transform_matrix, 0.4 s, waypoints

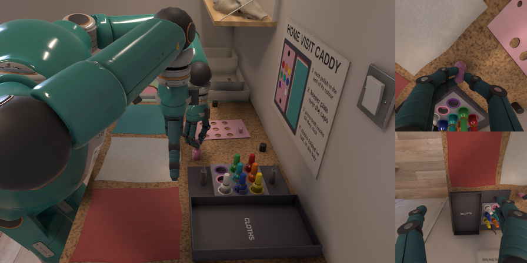R 353 -263 1051, 0 0 -100, 0 100 0, 126, tips 0 -75 146, 12 74 147, -12 74 147. L 428 74 848, 1 0 -100, 71 70 1, 7, tips 0 12 145, 12 -12 146, -12 -13 146. Base. Camera 354 -786 1411, 7 85 -52, 100 -7 3
right matrix: -1.000 -0.001 0.003 0.353 -0.001 1.000 -0.003 -0.263 -0.003 -0.003 -1.000 1.051; gripper: 0.126; thumb: 0.000 -0.075 0.146; index: 0.012 0.074 0.147; middle: -0.012 0.074 0.147
left matrix: -0.702 0.712 0.009 0.428 0.712 0.702 -0.001 0.074 -0.007 0.006 -1.000 0.848; gripper: 0.007; thumb: 0.000 0.012 0.145; index: 0.012 -0.012 0.146; middle: -0.012 -0.013 0.146
base: 0.000 0.000 0.000

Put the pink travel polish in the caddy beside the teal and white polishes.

right matrix: -1.000 -0.001 0.002 0.353 -0.001 1.000 -0.002 -0.263 -0.002 -0.002 -1.000 1.051
left matrix: -0.702 0.712 0.009 0.427 0.712 0.702 -0.001 0.073 -0.007 0.006 -1.000 0.856; gripper: 0.000; thumb: 0.000 0.002 0.141; index: 0.012 -0.005 0.143; middle: -0.012 -0.004 0.143
